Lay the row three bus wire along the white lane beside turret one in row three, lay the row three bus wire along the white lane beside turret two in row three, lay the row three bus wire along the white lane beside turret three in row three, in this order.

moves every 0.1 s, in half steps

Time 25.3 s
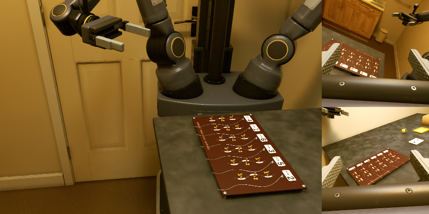C530 R485550430587510453452504412110e476499506 L612546418402508480478467592110e647506497

R500498502 L500498502
R507504486505506497500
R519512462515514495492
R530522439527524491500
R539530423538532486484
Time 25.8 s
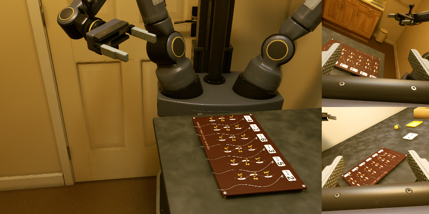C530 R489553421582513444442518420095e476499506 L612546418402509480478467592110e647506497

R543534420542536483500
R542536424543538481492
R539538433543538481500
R541540439543538481492
R539540443543538481500
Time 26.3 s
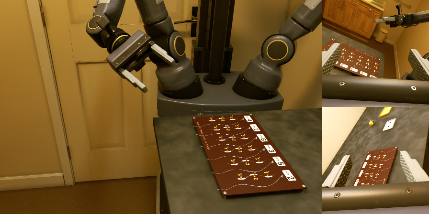C530 R500563402564525427428554456078e475499504 L612546418402509480478467592110e647506497

R537540450542538483492
R536542456542538483500
R535544460542540483492
R532542467542540483500
R531542473542540483492
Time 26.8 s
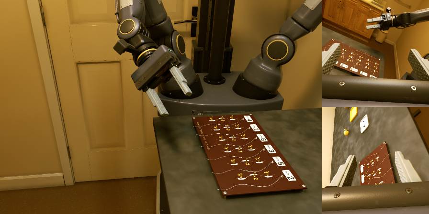C530 R509575390543546422432573506055e472500498 L612546418402509479478467592110e647506497

R526538478538540484500
R523534483534536487500e488510462
R520530490530534488492e478516460
R517530493532536487500e481518455
R520536498538540486500 L498500502
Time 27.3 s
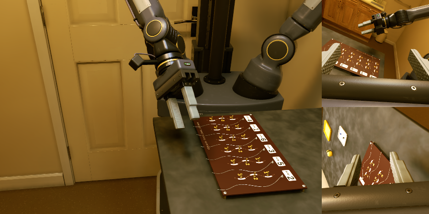C530 R515584386524565428451572549046e469503487 L612546418402509479478467592110e647506497

R523536502540540486500
R522534508540542486500
R521532514540542488500
R520528518538538488500
R516522519531530492500
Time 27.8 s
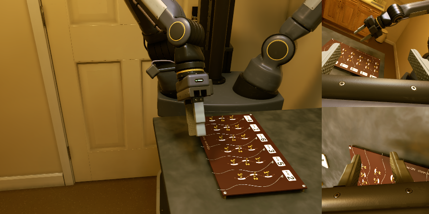C530 R521593389511585449484552584046e470507474 L612546418402508479478467592110e647506497

R509514516520520496500
R504506509510510498500
R501500504
hold
L498498502
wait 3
R498498502
hold
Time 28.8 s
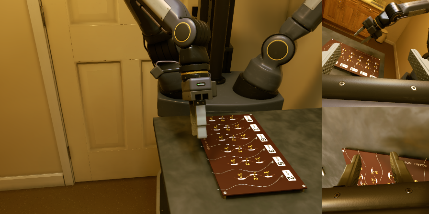C530 R522594390509588454490546588046e471508471 L612546418402508480478467592110e647506497

hold
R503520493500500500468
R507540482
R509552476
R510548478
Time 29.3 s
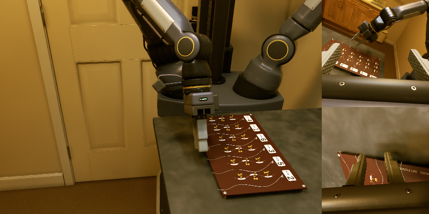C530 R523602386509589455490546588022e472511464 L612546418402509479478467592110e647506497

R509536484
R506522491
R504510497
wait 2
R498498502500500500486
hold
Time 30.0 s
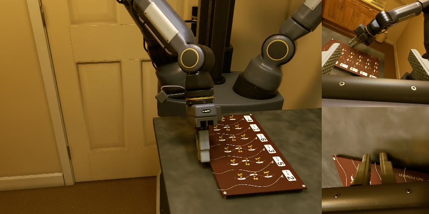C530 R525607384509589454490546588014e474513459 L612546418402508480478467592110e647506497

hold
hold
hold
hold
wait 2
R496494501
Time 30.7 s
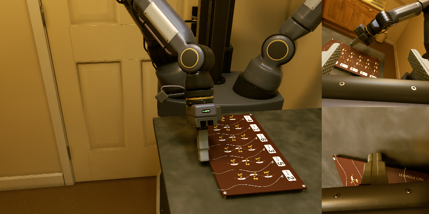C530 R525607384509589454490546588000e474513459 L612546418402508480478467592110e647506497

R492488502
R491480504
R489478508
R491478508
R493482507
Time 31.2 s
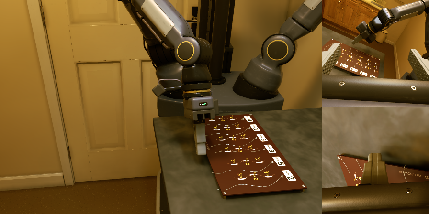C530 R523602385509589454490546588000e472512463 L612546418402508480478467592110e647506497

R495488505
hold
hold
hold
R496494513
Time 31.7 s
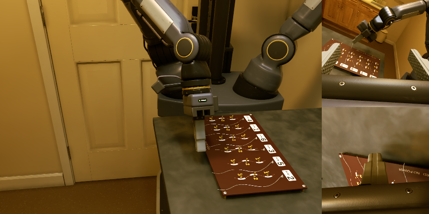C530 R523601386509589455490546588000e472511464 L612546418402508480478467592110e647506497

R495490526
R494490540
R493496546
R495502548
R497506546
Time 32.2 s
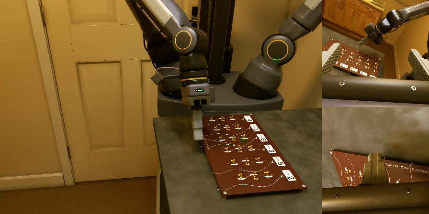C530 R522600396509588454490546588000e472507471 L612546418402508480478467592110e647506497

R497512537
R497518525
R496520513
R494518501
R494512491
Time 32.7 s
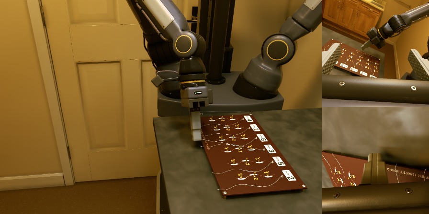C530 R522604400509588454490546588000e472506473 L612546418402508480478467592110e647506497

R494506483
R495498476
R495492475
R498484478
R501478484
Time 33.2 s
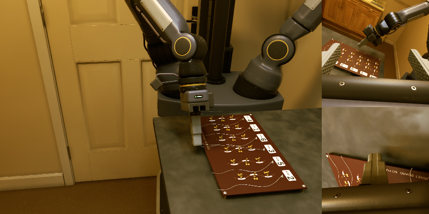C530 R522603394509589455490546588000e472508469 L612546418402508480478467592110e647506497

R501480484e494506493
R502484479
R505490473
R506492470
R511492475
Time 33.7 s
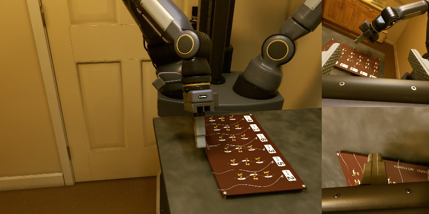C530 R523600387509589455490546588000e472510466 L612546418402508480478467592110e647506497

R515492483
R516502489
R511514494
R503520495
R497522496
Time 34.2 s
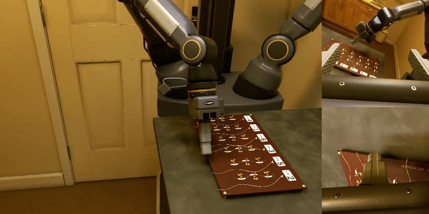C530 R526603384509589455490546588000e474512461 L612546418402508480478467592110e647506497

R493522497
R489520498
R488516500
R491512504
R491510508
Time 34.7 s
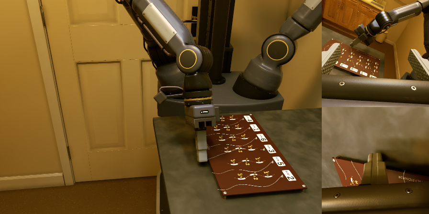C530 R524607384509589454490546588000e473513459 L612546418402508480478467592110e647506497

R490508510
R488504513
R487500515
R488500513
hold
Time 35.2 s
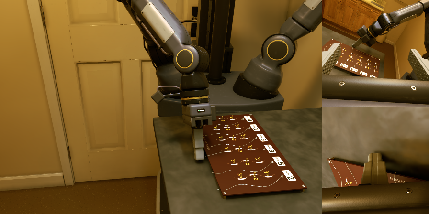C530 R523608387509589454490546588000e473512461 L612546418402508480478467592110e647506497

hold
hold
R494496499500500502510
R494494499500500502512
R494496501498502500500
R494496501498502500500
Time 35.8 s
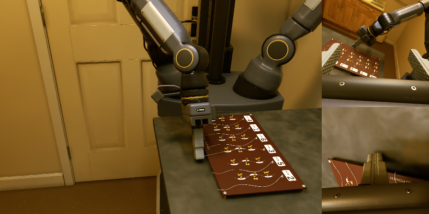C530 R522608387509588454490547588006e472512462 L612546418402508480478467592110e647506497

hold
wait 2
R498498500
R490498500
R480494502500500500523
R473478509
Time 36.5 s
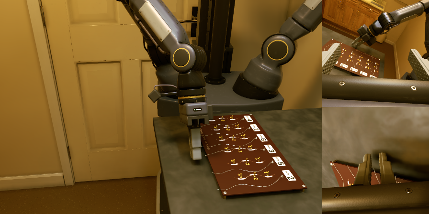C530 R520607387509588454490547588012e472512463 L612546418402508480478467592110e647506497

R469462519500500500540
R474438532500500500540
R482422540500500500540
R494420542500500500540
R503436536500500500527
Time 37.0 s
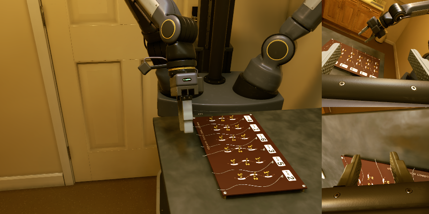C530 R515591395509588454490547588053e469505479 L612546418402508480478467592110e647506497

R504462522
hold
hold
hold
hold
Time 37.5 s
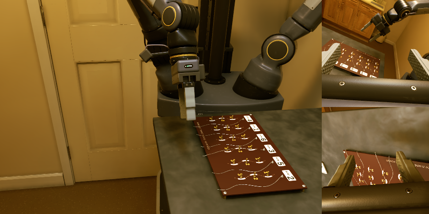C530 R516587397509588454490547588066e470504484 L612546418402508480478467592110e647506497

hold
hold
hold
hold
hold
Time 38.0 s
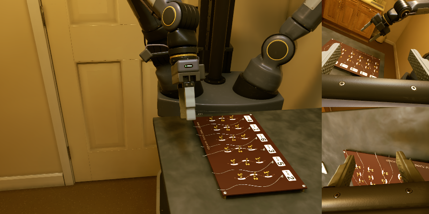C530 R516587397509588454490547588066e470504484 L612546418402508480478467592110e647506497

hold
hold
hold
hold
hold
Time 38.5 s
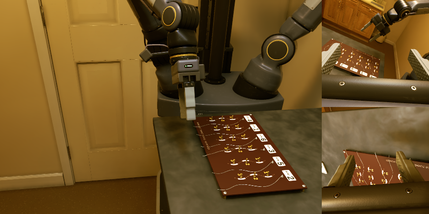C530 R516587397509588454490547588066e470504484 L612546418402508480478467592110e647506497

done
